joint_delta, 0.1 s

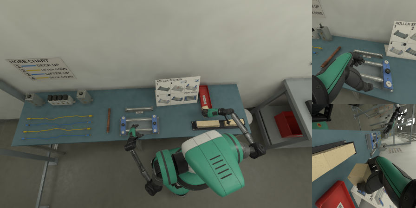R joints -29 55 18 115 97 -59 -110, 373 -315 141, 57 6 -82, -11 99 -1, 44, tips 15 16 124, 21 75 126, 4 75 125, -12 74 121, -28 71 109. L joints -24 14 34 132 56 -73 18, 352 307 191, 18 -58 -79, -95 -31 1, 76, tips 15 -1 125, 21 -92 126, 4 -93 125, -12 -93 122, -28 -94 107. Torso joints 409. Base. Camera -20 280 1511, 40 -11 -91, -26 -97 1

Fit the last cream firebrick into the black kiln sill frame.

R421459566551437550586485t500527494i500485497m500492498r500497499l500500500 L500500500500500500500501t500500500i500500500m500500500r500500500l500500500 B500500500
